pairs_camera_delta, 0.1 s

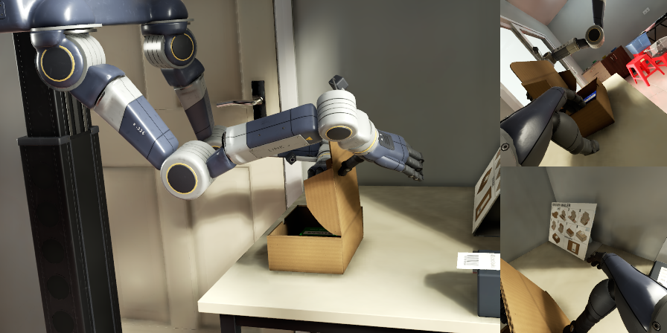R 249 6 1312, -3 55 84, 99 -9 10, 96, tips 15 -23 117, 21 117 117, 4 118 119, -12 118 115, -28 115 94. L 156 95 1572, -7 92 -39, 24 40 88, 70, tips 15 -3 125, 21 -88 126, 4 -88 126, -12 -90 122, -27 -91 108. Base. Camera 498, -7 -97 -21

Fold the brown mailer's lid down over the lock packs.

R: position x=-21 y=+1 z=+21 rotation rx=-8.2 ry=+3.7 rz=+0.0 thumb thumb_x=+0 thumb_y=-1 thumb_z=+0 index index_x=+0 index_y=+0 index_z=+0 middle middle_x=+0 middle_y=-1 middle_z=+0 ring ring_x=+0 ring_y=+0 ring_z=+0 little little_x=+0 little_y=+0 little_z=+0 | L: position x=+1 y=+7 z=+4 rotation rx=+1.6 ry=-0.2 rz=+0.0 grip=-16 thumb thumb_x=+0 thumb_y=+0 thumb_z=+0 index index_x=-1 index_y=+12 index_z=+0 middle middle_x=+0 middle_y=+9 middle_z=+0 ring ring_x=+0 ring_y=-2 ring_z=+0 little little_x=-1 little_y=-1 little_z=+0 | base forward=+0 left=+0 turn_left=+0.0
